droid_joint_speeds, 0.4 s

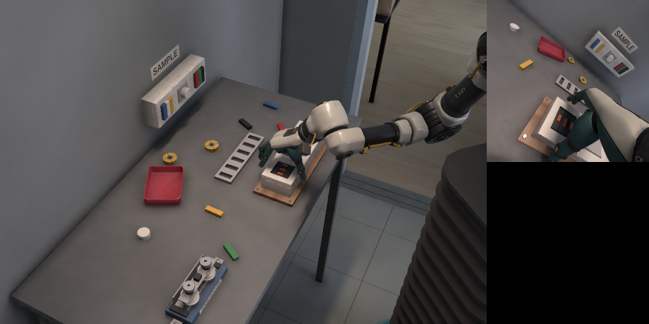R joints -8 27 114 -3 -82 55, 382 -409 66, 0 0 -100, 70 -71 0, 96, tips 15 -12 123, 24 104 125, 7 106 125, -10 40 64, -21 39 56. Torso joints 440. Base. Camera 790 535 1042, -22 -70 -68, -95 30 0

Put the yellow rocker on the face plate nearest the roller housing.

[0.59, -0.31, -0.31, -0.18, -0.21, -0.33, 0.00, 0.000, 0.000, 0.000, 0.000, 0.000, 0.000, 0.000, 0.000, 0.000, 0.000, 0.000, 0.000, -0.001, 0.000, 0.005, 0.000, 0.000, 0.000, 0.000]
